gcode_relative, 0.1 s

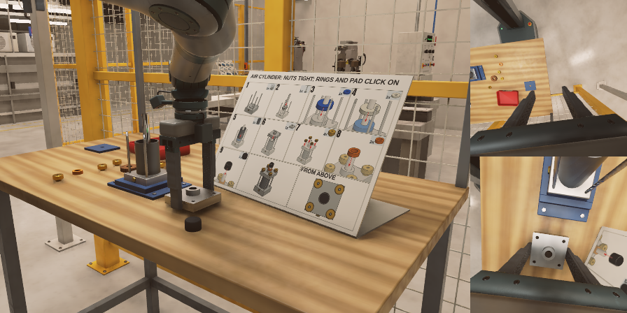R 464 -394 856, -1 0 -100, 100 -1 -1, 84. L 560 382 1296, -1 0 -100, -1 100 0, 70. Base. Camera -100 -953 1140, 76 60 -24, 62 -79 -1

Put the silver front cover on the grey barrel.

T1 G91 G1 X0.4 Y0.7 Z20.6 A0.0 B0.0 C0.0 S73.7
